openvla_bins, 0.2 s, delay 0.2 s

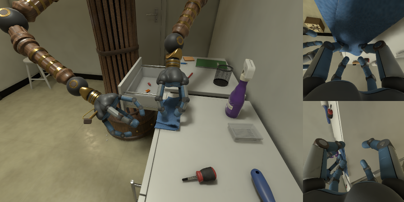R -70 91 605, 84 54 -2, -2 7 100, 77, tips 0 -49 179, 49 0 179, 0 49 179, -48 0 179. L 78 45 594, -5 100 -4, 76 7 64, 48, tips 0 33 179, 33 0 178, 0 -35 179, -35 0 179. Camera 1223, -1 -81 -59

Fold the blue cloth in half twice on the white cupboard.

128 128 128 128 128 128 101 128 128 128 128 128 128 128 128 128 128 128 128 123 127 130 128 131 128 67 128 128 128 129 128 128 128 128 128 128 128 128
